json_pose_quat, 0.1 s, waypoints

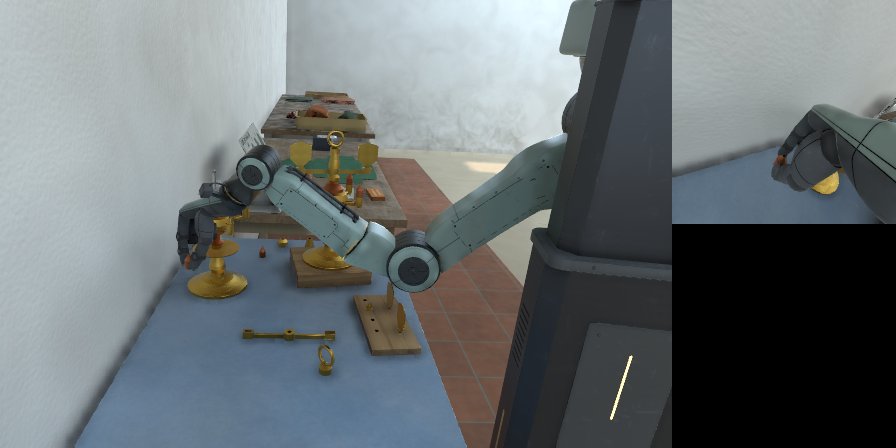R 88 747 166, -19 19 -96, 59 80 4, 5, tips 20 39 148, 22 71 150, 8 54 76, -14 52 67. Base. Camera -787 351 602, 93 10 -35, 13 -99 5
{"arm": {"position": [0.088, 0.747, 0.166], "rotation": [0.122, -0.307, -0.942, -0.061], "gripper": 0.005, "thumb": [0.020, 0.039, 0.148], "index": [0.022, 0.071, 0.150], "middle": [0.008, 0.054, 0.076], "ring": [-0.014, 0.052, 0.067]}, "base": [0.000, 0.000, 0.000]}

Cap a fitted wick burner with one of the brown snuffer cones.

{"arm": {"position": [0.171, 0.728, 0.226], "rotation": [0.108, -0.433, -0.892, -0.074], "gripper": 0.000, "thumb": [0.021, 0.050, 0.145], "index": [0.023, 0.059, 0.147], "ring": [-0.014, 0.050, 0.068]}, "base": [0.000, 0.000, 0.001]}
